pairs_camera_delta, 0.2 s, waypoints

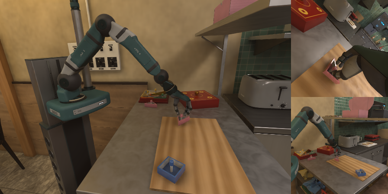R 201 87 837, 4 95 32, 100 -1 -8, 22, tips 16 27 125, 21 64 126, 4 64 126. Base. Camera 431, -4 -95 -32

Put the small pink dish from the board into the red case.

position x=+0 y=+11 z=+6 rotation rx=+0.1 ry=-0.2 rz=-0.3 grip=-10 thumb thumb_x=+0 thumb_y=+5 thumb_z=+0 index index_x=+0 index_y=-6 index_z=+0 middle middle_x=+0 middle_y=-6 middle_z=+0 | base forward=+0 left=+0 turn_left=+0.0
